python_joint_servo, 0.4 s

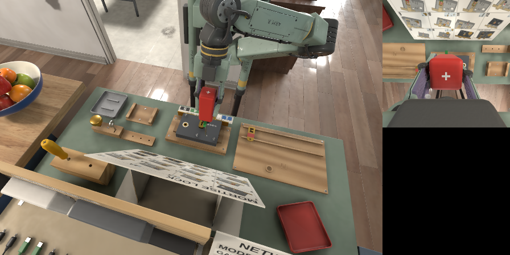R joints -79 113 46 121 60 102 125, 573 43 241, 29 1 -96, 1 -100 -1, 41. Torso joints 605. Base. Camera 931 109 687, -51 -17 -84, -28 96 -2
arm.servo_j([-1.383, 1.980, 0.807, 2.103, 1.051, 1.772, 2.175])
arm.gripper.move(0.041)
torso.move(0.605)
base.move(0.000, 0.000, 0.000)

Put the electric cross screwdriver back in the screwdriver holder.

arm.servo_j([-1.103, 2.066, 0.875, 2.055, 1.074, 1.758, 1.954])
arm.gripper.move(0.030)
